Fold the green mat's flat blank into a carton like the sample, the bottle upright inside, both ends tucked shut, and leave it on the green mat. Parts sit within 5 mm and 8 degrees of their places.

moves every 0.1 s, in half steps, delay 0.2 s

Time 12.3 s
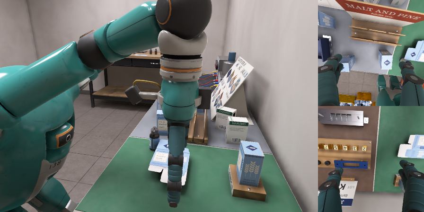C521 R508554323501600500511500599126t500425646i512574647m488574647e461514380 L520556461500600500489500401126t500575645i512426647m488426647e464513509

hold
R500494500e504504501 L500494500e503504503
R500478500e510506501 L500478500e509508505
R498460501501500498500e511500499 L498460501501500498500e511500505
R498448501e507488496 L498448501e510490501
R498440499501500498500e505478491 L498440501501500498500e509480496
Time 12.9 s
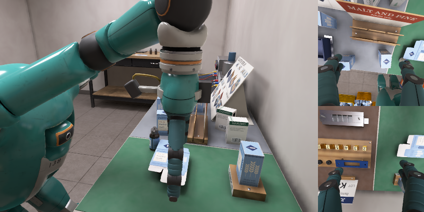C521 R508551323501600500511500599126t500425646i512574647m488574647e462515380 L520552461500600500489500401126t500575645i512426647m488426647e465513510

R500446500e501474490 L498446499e504472495
R500454500e498472491 L500454500e502470494
R500456500500500500500e496470491 L500456500500500500500e500470494
R500456500e495468490 L500456500e498466491
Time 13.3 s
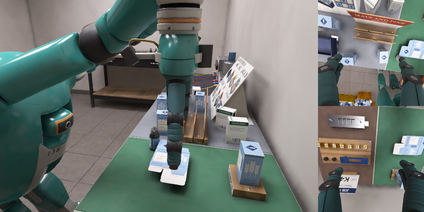C521 R507538323502600500511500599126t500425646i512574647m488574647e463511378 L519540461502600500488501401126t500575645i512426647m488426647e467509509

R500468500e495476488 L500466500e498472491
R502484499e495484488 L504484501501500502500e499482489
R506502500501500502500e497498489 L506502500501500504500e505496491
R506508500 L504508499
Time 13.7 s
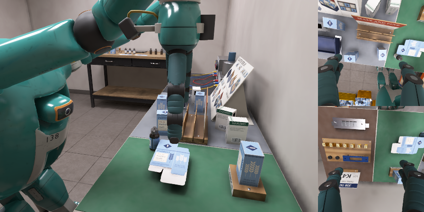C521 R507530323502600499511500599126t500425646i512574647m488574647e462504376 L519531461501600500488500401126t500575645i512426647m488426647e467502507

R502510499499500502500 L502510501
R500494500
L498492499
R498496501500500500500
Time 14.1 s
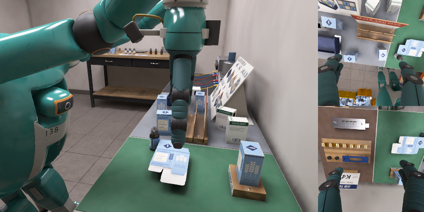C521 R508531323500600500511500599126t500425646i512574647m488574647e462505374 L520533461499600501488500401126t500575645i512426647m488426647e467502506

B500504494
B501511483
B501518472
B501520469
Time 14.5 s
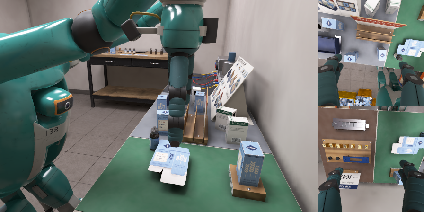C521 R507531323500600500511500599126t500425646i512574647m488574647e462504375 L520532461500600501488501401126t500575645i512426647m488426647e468502506

B501517475
B500508488
hold
hold
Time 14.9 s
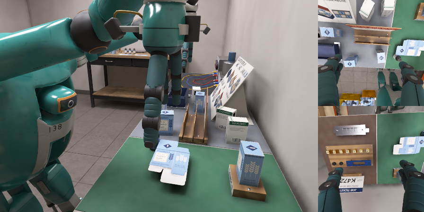C521 R501531321500600499520501598126t500425646i512574647m488574647e460504376 L526532457500600500479500402126t500575645i512426647m488426647e477502506

hold
hold
hold
hold
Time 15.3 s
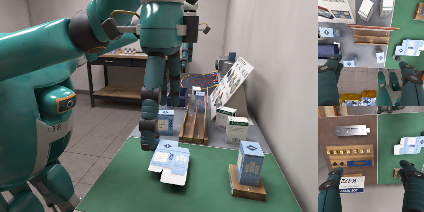C521 R501531320501600500520500598126t500425646i512574647m488574647e460504376 L526532456500600501479500402126t500575645i512426647m488426647e477502506

hold
L500500500
R501500498
R498500493496500501500
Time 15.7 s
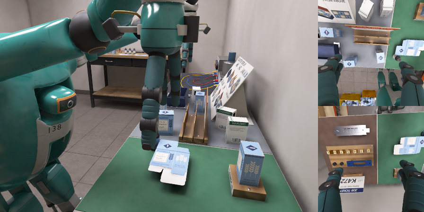C521 R501531320500600500520500598126t500425646i512574647m488574647e460504376 L526532457500600501479500402126t500575645i512426647m488426647e477502506

R496502486493500504500
R495500482488500505500
R494500477486502506500
R491500474483502508500e505520497
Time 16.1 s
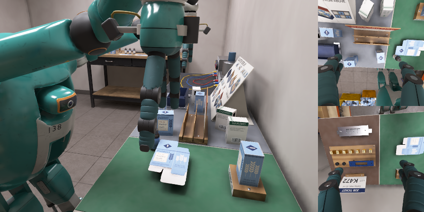C521 R500531318499600496520505598126t500425646i512574647m488574647e460505375 L526532457500600500479500402126t500575645i512426647m488426647e477502506

R489498468481500509500e509526492
R487496465476500510500e507526496
R486494463473500513500e507528496
R485488460471500514500e506530495
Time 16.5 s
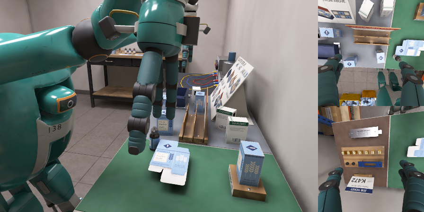C521 R498531312492598482520519596126t500425646i512574647m488574647e462509374 L526532457500600500479500402126t500575645i512426647m488426647e477502506

R485488460468500516500e506536493
R485482460465500519500e503538497
R484480462462498522500e506540493
R485474464460496524500e506546493
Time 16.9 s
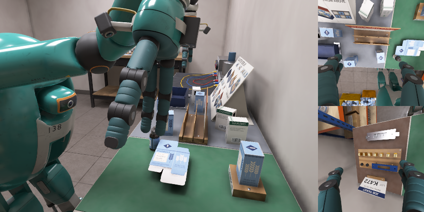C521 R494528302482590460516543589126t500425646i512574647m488574647e463515373 L526532457500600500479500402126t500575645i512426647m488426647e477502506

R486466469457498527500e504548493
R490464476456498531500e502552492
R494460484455496535500e500556494
R500456492452494536500e498562493
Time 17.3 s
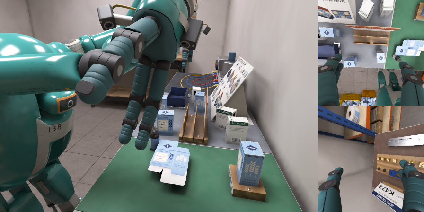C521 R491522295469572438506567574126t500425646i512574647m488574647e464525372 L526532457500600500479500402126t500575645i512426647m488426647e477502506

R506456502449494539500e495568494
R514458517445492545500e493572496
R526460533444492550500e485578494
R536464548443492554500e482580491
